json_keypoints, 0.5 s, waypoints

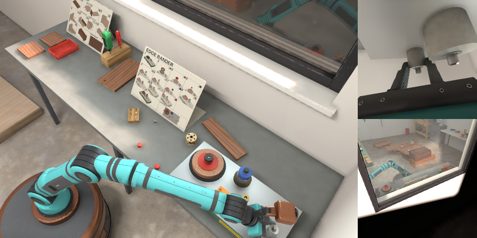R 481 -1020 97, 38 -67 -63, 87 49 0, 37. Base. Camera -23 -933 1175, 51 38 -77, 62 -79 2
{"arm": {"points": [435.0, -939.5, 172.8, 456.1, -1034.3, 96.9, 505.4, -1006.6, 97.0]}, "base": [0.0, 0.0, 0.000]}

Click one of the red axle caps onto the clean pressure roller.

{"arm": {"points": [432.1, -935.4, 182.8, 447.1, -1033.5, 106.7, 508.6, -998.9, 106.9]}}
